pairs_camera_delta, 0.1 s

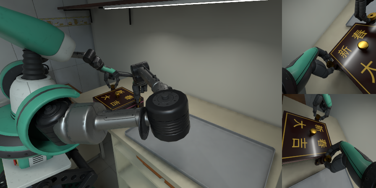R -19 26 845, 3 89 45, -5 -45 89, 18, tips 15 30 124, 24 62 125, 5 64 125, -10 41 57, -22 41 52. L -177 -51 1011, 3 89 46, -91 21 -35, 18, tips 16 -30 124, 24 -64 125, 6 -64 125, -9 -41 57, -22 -41 52. Base. Camera 529, -3 -89 -46

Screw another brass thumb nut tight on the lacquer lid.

R: position x=-2 y=-1 z=+0 rotation rx=+0.7 ry=+20.9 rz=+10.7 grip=-15 thumb thumb_x=+3 thumb_y=+23 thumb_z=-9 index index_x=-2 index_y=-12 index_z=-4 middle middle_x=+0 middle_y=-13 middle_z=-5 ring ring_x=+0 ring_y=+0 ring_z=+0 little little_x=+0 little_y=+1 little_z=-1 | L: position x=+0 y=-1 z=+1 rotation rx=+0.5 ry=+21.1 rz=+10.3 grip=-15 thumb thumb_x=+1 thumb_y=-25 thumb_z=-10 index index_x=-2 index_y=+12 index_z=-4 middle middle_x=+0 middle_y=+13 middle_z=-6 ring ring_x=-1 ring_y=-1 ring_z=-1 little little_x=+0 little_y=-1 little_z=-1 | base forward=+0 left=+0 turn_left=+0.0
